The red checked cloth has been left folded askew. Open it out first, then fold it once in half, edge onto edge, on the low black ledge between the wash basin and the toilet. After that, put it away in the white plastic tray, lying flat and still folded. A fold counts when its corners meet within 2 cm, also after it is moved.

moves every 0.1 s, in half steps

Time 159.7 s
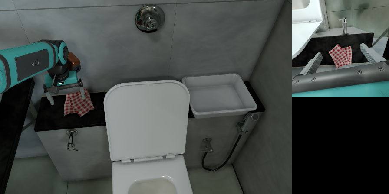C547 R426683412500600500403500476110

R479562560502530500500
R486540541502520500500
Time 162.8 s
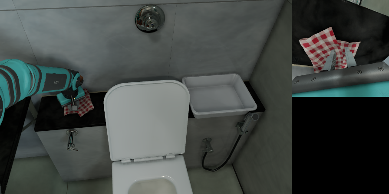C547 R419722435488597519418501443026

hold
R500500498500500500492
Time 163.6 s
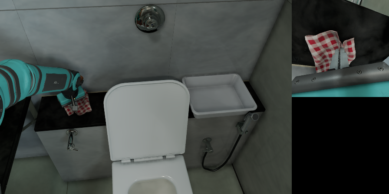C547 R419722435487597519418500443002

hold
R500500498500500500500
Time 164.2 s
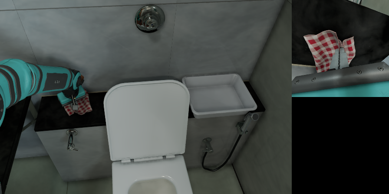C547 R420721435487597518418500443002

R518464511
R518466511
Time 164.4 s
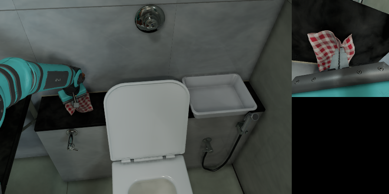C547 R422718436487597518418500443002

hold
hold
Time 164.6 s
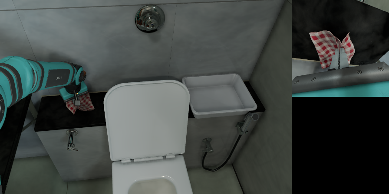C547 R423716437487597518418500443002

hold
hold
R492512487500500498500
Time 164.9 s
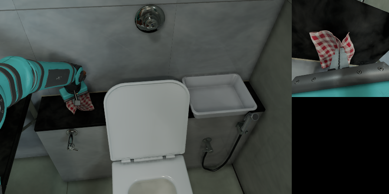C547 R423716437487597518418500443002

R482524476495500497500
R470526464489504492500
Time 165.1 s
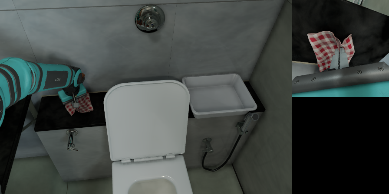C547 R421719435488598517418500443002

R465516457482506489500
R462506451479508485500
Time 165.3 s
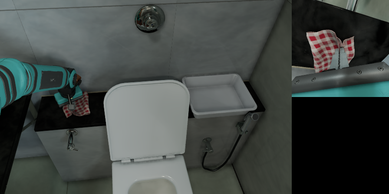C547 R418721431492599511416500445002

R464502451480506487500
R472504462484504490500
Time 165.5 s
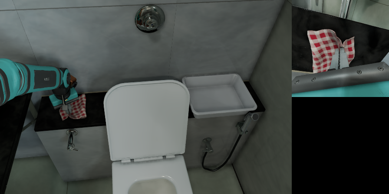C547 R414721427497600506415500447002

R480510475
R490508485
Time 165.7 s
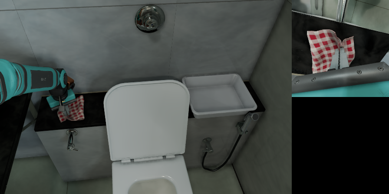C547 R413722425498600503415500447002

R495504493
hold
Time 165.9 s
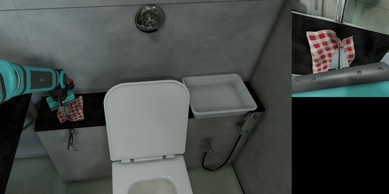C547 R413722424498600503415500447002

hold
R500502498500500500528
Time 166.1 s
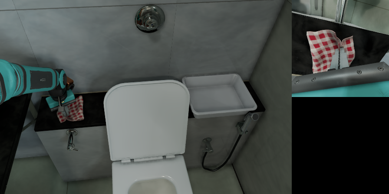C547 R413722424498600503415500447004

hold
hold
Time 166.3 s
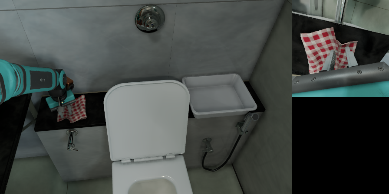C547 R412722424498600503415500447030

R500500500
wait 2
R498484498
